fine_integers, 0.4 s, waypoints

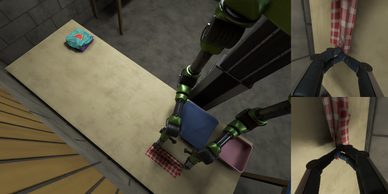R 521 -101 61, 65 2 -76, 76 2 65, 0, tips 0 -7 145, 12 3 146, -12 4 146. L 514 133 62, 65 2 -76, -76 -3 -65, 0, tips 0 5 144, 12 -3 147, -12 -2 145. Base. Camera 657 -215 1113, -32 -16 -93, -62 78 8
52071,-10069,6067,17892,18385,6794,0,0,-703,14486,1151,330,14648,-1152,389,14632,51368,13333,6151,-18402,17738,-6523,0,0,512,14396,1151,-319,14720,-1152,-199,14534,0,0,0

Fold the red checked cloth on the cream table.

48881,-10336,3423,17582,18081,7117,0,0,1664,13083,1151,-1647,13601,-1152,-1416,13643,48161,13092,3476,-18053,17511,-6953,0,0,-1541,13141,1151,1648,13587,-1152,1386,13607,0,-4,0
